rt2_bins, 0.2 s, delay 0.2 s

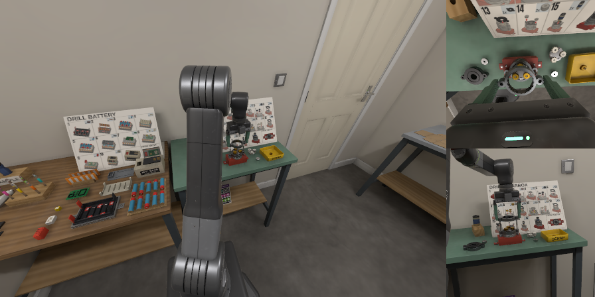R 535 -266 980, 0 0 -100, 9 -100 0, 96. Base. Camera -84 -23 1427, 78 -21 -59, -26 -97 0

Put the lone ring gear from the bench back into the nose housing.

0 128 128 124 128 128 132 55 128 128 128
